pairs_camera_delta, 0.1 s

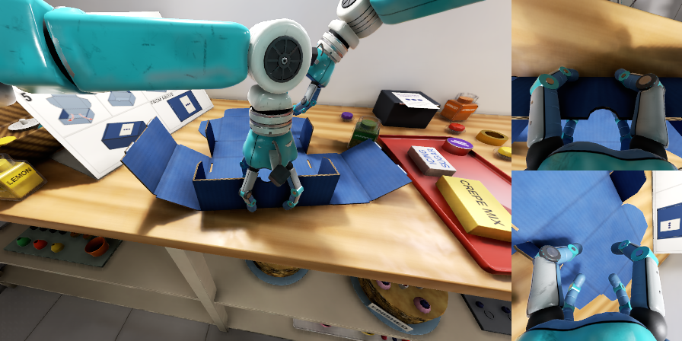R 77 -164 459, -56 62 55, -16 -73 66, 58, tips 0 -36 123, 36 0 124, 0 36 123, -36 0 123. L 22 40 343, 1 80 60, -66 45 -60, 69, tips 0 42 124, 42 0 123, 0 -41 123, -41 0 123. Base. Head 0 41. Camera 273, 0 -75 -66

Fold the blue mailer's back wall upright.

R: position x=-1 y=+23 z=+20 rotation rx=-0.1 ry=+0.2 rz=+0.2 grip=-1 thumb thumb_x=+0 thumb_y=+0 thumb_z=+0 index index_x=+0 index_y=+0 index_z=+0 middle middle_x=+0 middle_y=+0 middle_z=+0 ring ring_x=-1 ring_y=+0 ring_z=+0 | L: position x=-2 y=+12 z=+12 rotation rx=-2.1 ry=+0.2 rz=-0.2 grip=+9 thumb thumb_x=+0 thumb_y=-1 thumb_z=+0 index index_x=-1 index_y=+0 index_z=+1 middle middle_x=+0 middle_y=-10 middle_z=+1 ring ring_x=-12 ring_y=+0 ring_z=+3
